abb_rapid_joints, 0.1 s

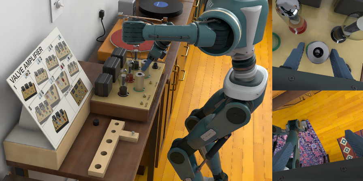R joints 50 117 -33 131 -64 93 -157, 243 -409 1072, 0 0 -100, 0 -100 0, 110. L joints 95 34 -116 136 50 -84 120, 363 128 887, 46 9 -89, 19 -98 0, 56. Torso joints 383. Base. Camera -240 1680 1848, 32 -77 -55, -91 -41 4
T_ROB_R: MoveAbsJ [49.9,116.7,-33.1,130.6,-64.4,93.4,-156.7], vmax, fine, tool0;
T_ROB_R: g_MoveTo 110.0;
T_ROB_L: MoveAbsJ [94.9,34.3,-115.9,136.5,50.5,-84.3,119.9], vmax, fine, tool0;
T_ROB_L: g_MoveTo 55.7;
Set_torso [382.9];
Set_base [0.0,0.0,0.0];

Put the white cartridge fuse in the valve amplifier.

T_ROB_R: MoveAbsJ [49.9,116.7,-33.1,130.6,-64.3,93.5,-156.7], vmax, fine, tool0;
T_ROB_L: MoveAbsJ [96.4,34.4,-115.4,137.0,52.2,-84.4,119.7], vmax, fine, tool0;
Set_base [-0.3,0.1,0.0];
